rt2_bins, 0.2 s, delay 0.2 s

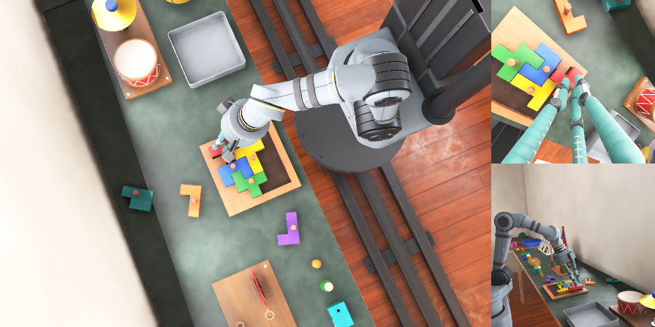R 516 36 69, 38 -6 -92, 92 -10 39, 16. Camera 555 321 1338, -6 -17 -98, -92 40 -1

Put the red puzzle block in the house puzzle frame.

0 128 128 125 129 128 128 255
